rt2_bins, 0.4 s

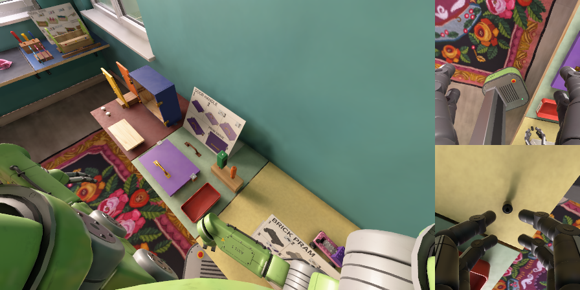R 201 37 49, -1 -1 -100, -98 18 1, 27, tips 18 -22 146, 18 22 147, -18 22 146, -18 -22 146. L 269 552 328, 0 0 -100, 90 -44 0, 126, tips 18 74 147, 18 -74 147, -18 -74 147, -18 74 147. Base. Camera 102 7 955, 56 4 -82, 8 -100 0

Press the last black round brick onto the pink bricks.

0 128 128 108 129 127 128 215 128 132 128 128 124 128 128 124 128 128 132 128 128 128 128 128 128 128 0 128 128 128 128 128 128 128 128 128 128 128 128 128 128 128
